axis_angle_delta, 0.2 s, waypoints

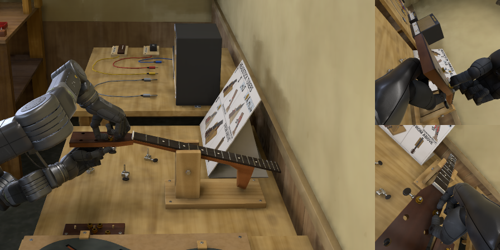R 536 -10 194, 0 -1 -100, 99 -12 0, 7, tips 18 31 106, 18 62 108, 7 44 72, -10 40 63, -21 39 57. L 525 -3 172, 92 -29 28, -30 -95 0, 5, tips 15 -32 124, 16 -59 126, 7 -45 63, -10 -43 56, -22 -42 51. Base. Camera 295 -1468 865, 28 88 -39, 96 -30 2

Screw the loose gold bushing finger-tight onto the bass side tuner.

right position: 0.1 0.1 0.0; rotation: 0.02 0.00 1.00 31.2; gripper: 0.7; thumb: 0.0 0.0 0.0; index: 0.0 0.0 0.0; middle: -0.1 0.0 0.1; ring: 0.0 0.0 0.2; little: 0.0 0.0 0.2
left position: 0.0 0.0 0.2; rotation: -0.59 -0.65 0.48 0.1; gripper: 0.0; thumb: 0.6 -1.9 -0.6; index: 0.3 1.7 -0.6; middle: 0.0 0.0 0.1; ring: 0.0 0.0 0.0; little: 0.0 0.0 0.0
base: 0.0 0.0 0.0
